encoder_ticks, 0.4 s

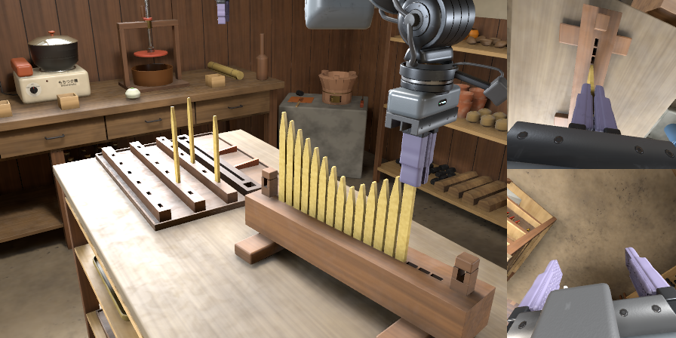R joints -20 121 19 116 -73 24 130, 397 -431 1193, 0 0 -100, 0 -100 0, 94. L joints 34 119 -101 59 -39 50 7, -54 863 1110, 0 0 -100, 71 71 0, 6. Torso joints 692. Base. Camera 114 1488 1376, 8 -92 -39, -100 -9 -1
1825,3421,2259,3368,1215,2320,3525,94,2437,3402,894,2718,1600,2619,2126,6,692,0,0,2048

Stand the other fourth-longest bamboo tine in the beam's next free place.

1825,3421,2259,3368,1216,2320,3526,94,2472,3380,860,2709,1616,2602,2134,0,692,0,0,2048
